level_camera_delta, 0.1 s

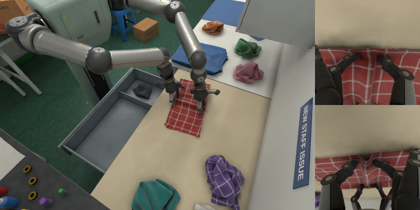R 78 794 617, 29 95 -12, 35 1 94, 33, tips 0 -32 144, 23 94 136, 0 19 144, -23 93 137. L 221 793 561, 23 97 -8, -36 1 -93, 41, tips 0 33 145, 23 -101 131, 0 -26 146, -23 -99 133. Base. Camera 1592, -4 81 59, 100 4 0

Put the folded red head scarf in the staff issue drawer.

R501502501501500500476t500513497i500497502m500489497r500498502 L501504502501500500498t500499500i500498498m500502500r500496496 B500500500
